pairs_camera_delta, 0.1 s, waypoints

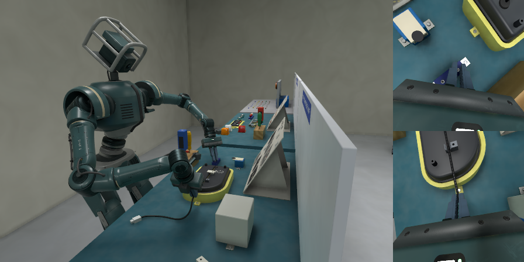R -11 240 907, 22 69 69, 93 6 -36, 4. L 105 156 1330, 19 95 -24, -95 11 -31, 8. Base. Camera 524, -4 -97 -25

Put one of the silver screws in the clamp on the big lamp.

R: position x=-1 y=+1 z=-3 rotation rx=-0.4 ry=+0.1 rz=+0.1 grip=-4 | L: position x=+0 y=-15 z=-4 rotation rx=-0.3 ry=+0.6 rz=-0.2 grip=-1 | base forward=+0 left=+1 turn_left=+0.0
